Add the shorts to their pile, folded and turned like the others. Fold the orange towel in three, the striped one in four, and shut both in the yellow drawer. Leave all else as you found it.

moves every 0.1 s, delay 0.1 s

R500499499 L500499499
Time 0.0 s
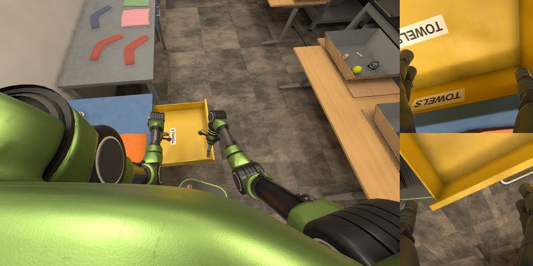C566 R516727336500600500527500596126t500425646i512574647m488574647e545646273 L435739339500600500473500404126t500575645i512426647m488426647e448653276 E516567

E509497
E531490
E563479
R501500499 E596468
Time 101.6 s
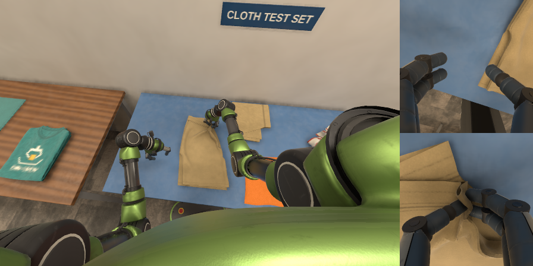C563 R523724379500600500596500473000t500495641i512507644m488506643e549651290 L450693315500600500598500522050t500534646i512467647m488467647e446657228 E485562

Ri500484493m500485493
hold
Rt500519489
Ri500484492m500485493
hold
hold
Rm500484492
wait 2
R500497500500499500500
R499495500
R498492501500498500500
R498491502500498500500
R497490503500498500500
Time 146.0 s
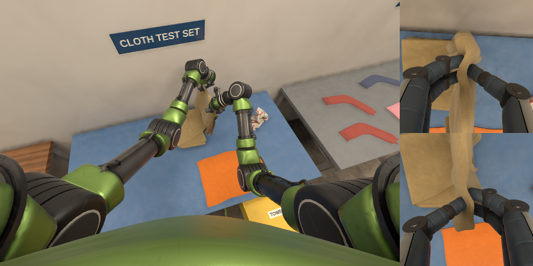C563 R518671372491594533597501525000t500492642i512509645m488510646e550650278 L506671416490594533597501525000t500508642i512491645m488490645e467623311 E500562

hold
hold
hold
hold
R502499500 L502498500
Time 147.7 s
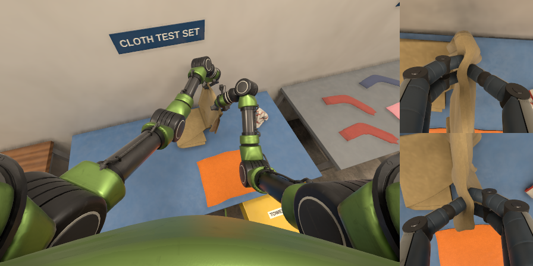C563 R525671376491594533597501525000t500492642i512509645m488510646e552648281 L513671420490594533597501525000t500508642i512491645m488490645e471616315 E500562

hold
hold
R500500498 L499500499
R499506498e500507501 L499506499e500503503
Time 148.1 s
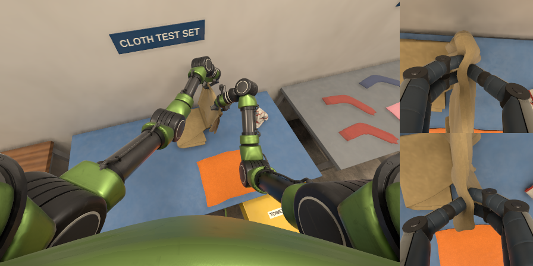C563 R525671376491594533597501525000t500492642i512509645m488510646e552648281 L513671420490594533597501525000t500508642i512491645m488490645e471616315 E500562

R499514498e500515501 L499514498e500512503
R499520498e500522502 L499520498e500519502
R500519499e500521502 L499519499e500519502
R500513499e500514502 L499513499e500512503
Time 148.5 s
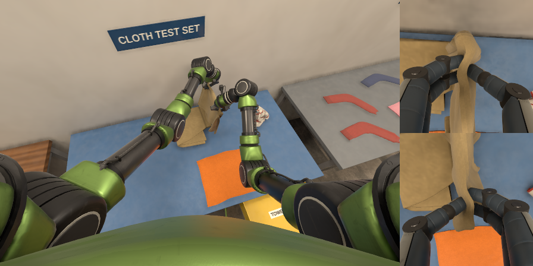C562 R525673383491594533597501524000t500492642i512509645m488510646e551651288 L513673427491594533597501523000t500508642i512491645m488490645e470618323 E500562

hold
hold
hold
hold
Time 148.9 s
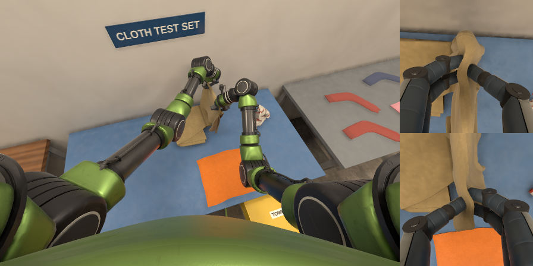C562 R527670378491594533597501523000t500492642i512509645m488510646e553648282 L515670422491594533597501523000t500508642i512491645m488490645e472615318 E500562

hold
hold
R496501498 L496501498
R493503497 L493504497
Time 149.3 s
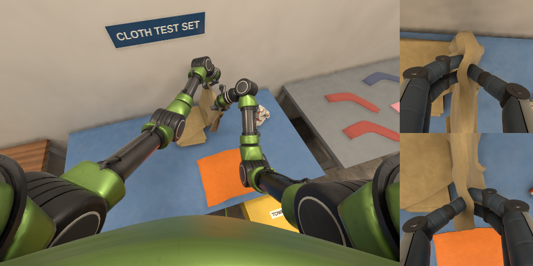C562 R527671378491594533597501523000t500492642i512509645m488510646e553648282 L515671422491594533597501523000t500508642i512491645m488490645e472615318 E500562

R490506495501501499500 L489507495501500499500
R488508495501501498500 L487508495501501497500
R487510494501502497500 L485510494501501496500
R485511494501502497500 L485511495501502496500
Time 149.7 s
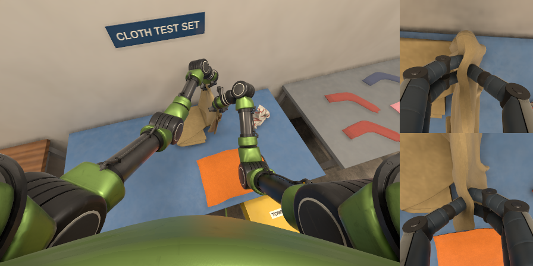C562 R524673377493594533597499522000t500492642i512509645m488510646e551649280 L512673421493594534597499523000t500508642i512491645m488490645e469619316 E500562

R484513494501502496500 L484513494501501496500
R483514494501501496500 L483513494501501496500
R483514494501501496500 L482515494501501496500
R482514493501501497500 L482515494501502496500
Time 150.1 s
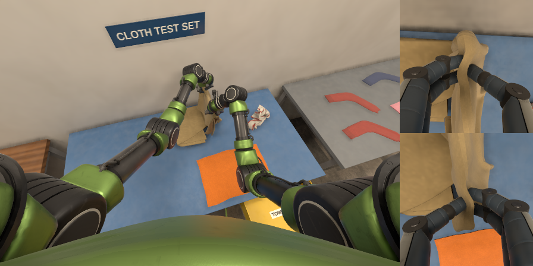C562 R519678376498594534598495521000t500492642i512509645m488510646e550650278 L507678420498594534598494521000t500508642i512491645m488490645e465624313 E500562

R482515493501501497500 L482516493
R481515493501501496500 L482515493501501497500
R481516493501501496500 L482516493501501496500
R481516493501501496500 L481516494501501496500
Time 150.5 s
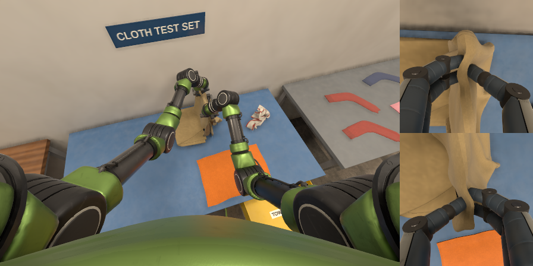C562 R513683374502594535598491519000t500493642i512509645m488510646e548650276 L501683418502594535598490520000t500508642i512491645m488490645e461628311 E500562

R482516493501501497500 L481516494500501496500
R482515494501501497500 L481515494500501497500
R483515494500501497500 L482515494500501497500
R483515494500501497500 L483515494501501497500
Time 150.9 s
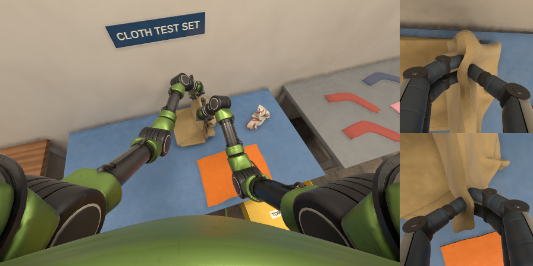C562 R508689373506593535597487518000t500493642i512509645m488510646e546651274 L495689416506594535597487519000t500508642i512491645m488490645e458631309 E500562

R484514494500501497500 L484514494501501497500
R485513494 L485513494500501497500
R486512495501501498500 L486513495500501498500
R487511495501501498500 L487511495500501498500
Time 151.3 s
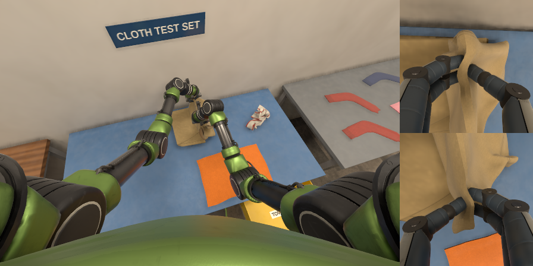C562 R503694371509593535597484517000t500493642i512509645m488510646e544651274 L490694415510593535597483518000t500508642i512491645m488490645e454632307 E500562

R489510495 L489510496500501498500
R490508496500501498500 L491508496
R494505497 L493505497
hold
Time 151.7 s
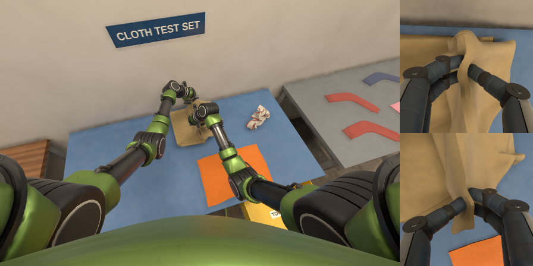C562 R499697370512593535597482516000t500493642i512509645m488510646e543650274 L487697414512593535597482517000t500508642i512491645m488490645e453633307 E500562

R499500498
hold
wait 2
R497502498 L498501498
R495504497 L495503498501500499500
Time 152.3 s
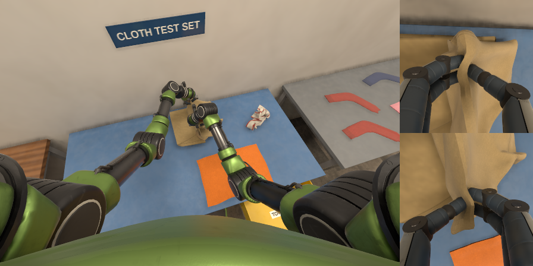C562 R499697370512593535597481516000t500493642i512509645m488510646e543650274 L487697414512593535597482517000t500508642i512491645m488490645e452633307 E500562

R492506496 L492506497
R491507496501500499500 L490507496501501498500
R489508495501500498500 L489508496
R488509495501500497500 L488509495501501497500
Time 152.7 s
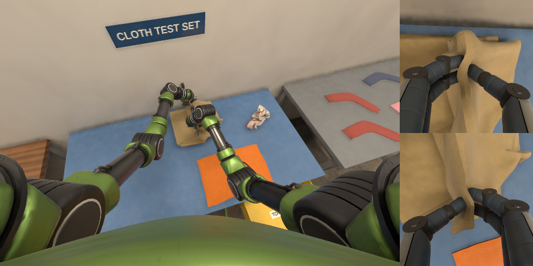C562 R496700369513593535597481516000t500493642i512509645m488510646e542650274 L484700413513593535597480516000t500508642i512491645m488490645e451634306 E500562

R487510495 L487509495
R487511495500501498500 L487510495501501497500
R486511494501501498500 L486511495501501497500
R485511494501501497500 L485511495501501497500
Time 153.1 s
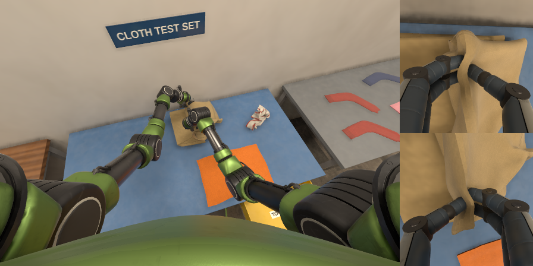C562 R492703368516592535596478515000t500493642i512509645m488510646e540650274 L480703412517592536596477515000t500508642i512491645m488490645e448635305 E500562

R484512494501501497500 L484512494501501497500
R484512494501501497500 L484512494501501497500
R484512494501501497500 L483512494501501497500
R483513494501501497500 L484512495501502497500
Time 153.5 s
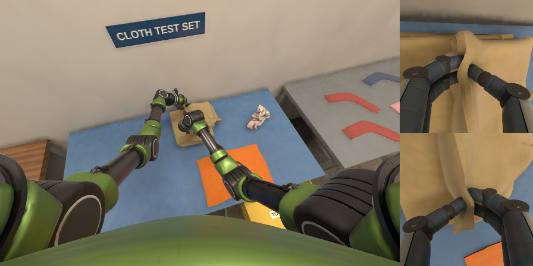C562 R487708367519591536596474514000t500493642i512509645m488511646e537649275 L475708411520591537595473514000t500508642i512491645m488490645e446635305 E500562

R484513494502501496500 L483513495501502496500
R483514493502501496500 L484513494501502496500
R484513494502501496500 L483513494501501496500
R484513494501502496500 L484513494501501496500
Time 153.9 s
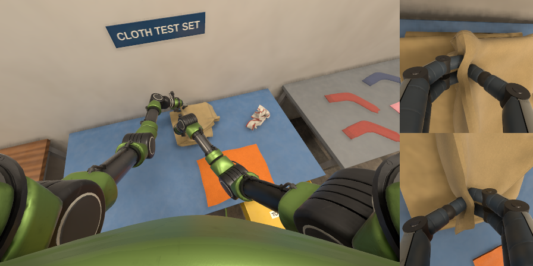C562 R481712365524590537594469512000t500493642i512509645m488511646e533648276 L469712410525590537594469511000t500508642i512491645m488490645e442634307 E500562

R484512494501502496500 L484512494502501496500
R484511494501502496500m500478489 L484511494502501496500
R484509493502501496500 L484510494501502496500
R484509493502501496500 L484509493501502496500
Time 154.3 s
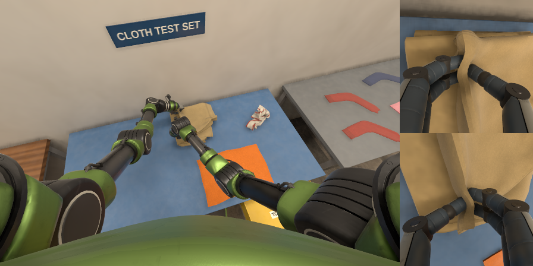C562 R476716364529588538593465510000t500493642i512509645m488511646e529646277 L464717408530588538593464510000t500508642i512491645m488491645e439630311 E500562

R485507494502501496500 L485506494502501498500
R485507494501501496500 L486505493503501499500
R486506494501501496500 L487504493504501501500
R487505494501501497500 L488503493504501501500
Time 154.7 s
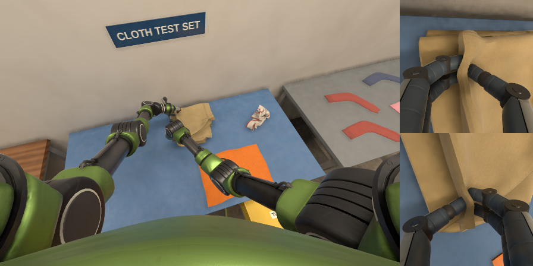C562 R471719362534586539591460508000t500493642i512509645m488511646e524644279 L459719407532586540592462507000t500508642i512491645m488491645e435625315 E500562

R489504494501501497500 L489503494503500502500
R490503495501501497500i500480490 L491502495503500501500
L494501496502500501500
R497500497
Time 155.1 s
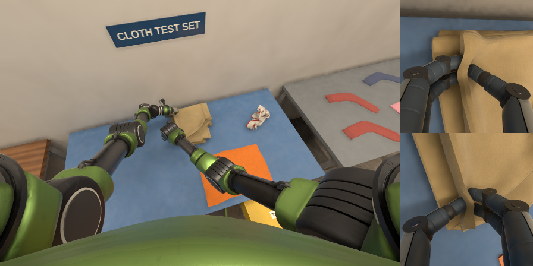C562 R468720362538584539590457507000t500493642i512509645m488511646e520641281 L456721406531585543593463506000t500508642i512491645m488491645e433626314 E500562

R499499498
hold
hold
hold
R500499498t500520489i500482491m500480490 L500497497t500480489i500517492m500518492e500505495
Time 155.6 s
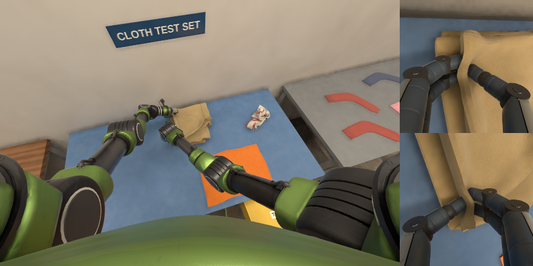C562 R467720362538584539590456507000t500493642i512509645m488511646e520641281 L455721406531585543593463505000t500508642i512491645m488491645e433625315 E500562

R499499498t500509496i500492496m500490495 L499496497t500491496i500508497m500509497
R498499497t500495502i500503500m500501500 L498497496t500504502i500497501m500498501
R498499497t500489503i500508501m500506500 L498497496t500510503i500492502m500492502
R498499498t500487503i500510501m500508500 L498497496t500513503i500489502m500490501
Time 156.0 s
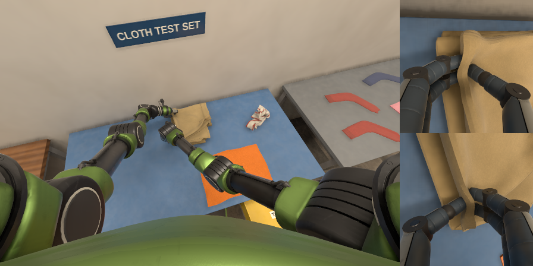C562 R466721361538584539590456507004t500490643i512511645m488512646e519641281 L455721406531585543593463506003t500510643i512490645m488490646e433628312 E500562

R498499499t500489503m500507501 L498498496i500492501m500492501
R498499499t500493501i500506501m500506501 L498498496t500507500i500494500m500494500
R498499498t500496500i500504500m500505500 L498497497t500503500i500496500m500496500
R498499498t500497499i500504500m500505500 L498497496t500503500i500496500m500496500
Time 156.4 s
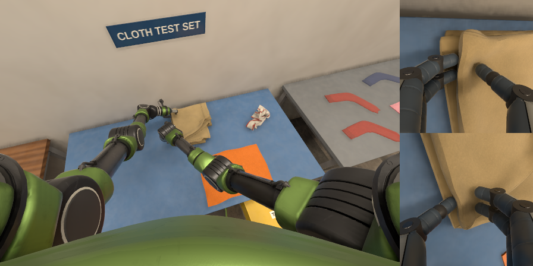C562 R466721361538584539590456507025t500478646i512520647m488519647e519640281 L454721405531585543593463506024t500522645i512481647m488481647e433629311 E500562

R497499498i500504500m500504500 L498497496t500503500i500496500m500496500
Rt500497500i500504500m500504500 L498497496t500504500i500496500m500496500
R497499499t500496500i500504500m500504500 L498498496t500504500i500496500m500496500
R498499499t500495500i500504500m500504500 L498497497t500504500i500495500m500495500
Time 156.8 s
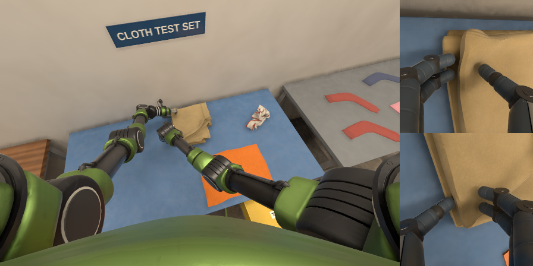C562 R465721361538584539590456507032t500475645i512524647m488524646e518640282 L453720405531585543593463505032t500525645i512476647m488476647e433631309 E500562

R497498499i500504500m500504500 L498498497t500504500
R498499498t500496500i500504500m500505500 L498498497t500505500i500495500m500495500
R497498498 L498497497
R497495497i500502500m500502500 L496494497t500502500
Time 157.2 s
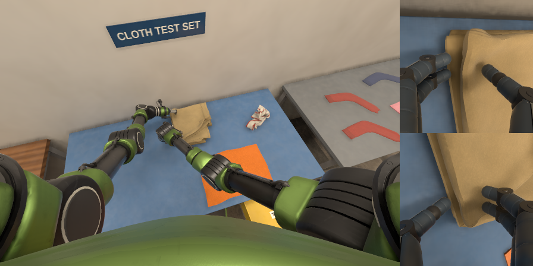C562 R463720361538584539590457507042t500470645i512529647m488529647e517639282 L452720404531585543593463506042t500530646i512471647m488471647e432631308 E500562

R495491497 L495490496i500499500
R493487496 L493486494
R492484496 L493484493
R492481495 L492482493
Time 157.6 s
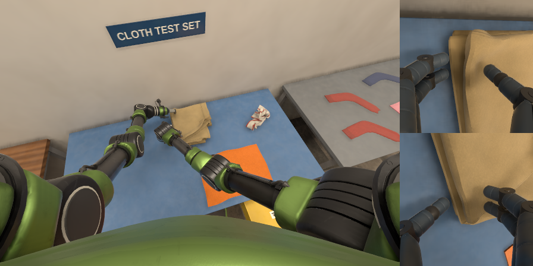C562 R461718360538584539590457507044t500469645i512530647m488530647e516639281 L450718403531585543593463506045t500532646i512470647m488469647e432636303 E500562

R493480495 L492480493
R494479494 L492479492
R495479493 L493479490
R496478490 L494478489
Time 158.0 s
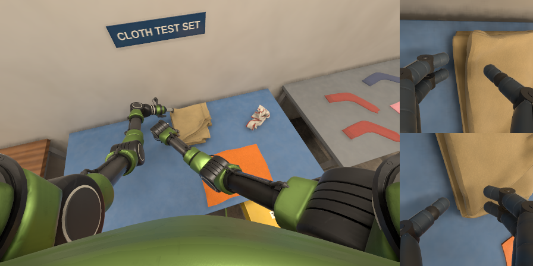C562 R459712359538584539590457507044t500469645i512530647m488530647e516640280 L447712402531585543593463506045t500532646i512470647m488469647e433640297 E500562

R497478488 L495479487
R498478485 L496479486
R500479484 L497480485
R501481483 L498481485
